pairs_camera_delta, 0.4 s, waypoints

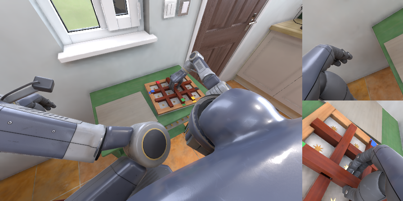R 174 -90 779, -2 63 78, -93 27 -24, 18, tips 15 30 124, 24 64 125, 7 63 125, -10 42 56, -22 42 51. L -324 58 346, 0 62 79, 58 64 -50, 96, tips 15 12 123, 21 -106 124, 4 -106 125, -13 -107 122, -28 -104 102. Base. Camera 1370, 0 -62 -79

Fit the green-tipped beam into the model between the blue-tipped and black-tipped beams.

R: position x=+0 y=+4 z=+6 rotation rx=-0.4 ry=-0.4 rz=-0.5 grip=-14 thumb thumb_x=+2 thumb_y=+16 thumb_z=-5 index index_x=-2 index_y=-8 index_z=-2 middle middle_x=-1 middle_y=-9 middle_z=-3 ring ring_x=+0 ring_y=+0 ring_z=+0 little little_x=+0 little_y=+0 little_z=+0 | L: position x=+0 y=+0 z=+0 rotation rx=+0.1 ry=+0.0 rz=+0.0 | base forward=+0 left=+0 turn_left=+0.0
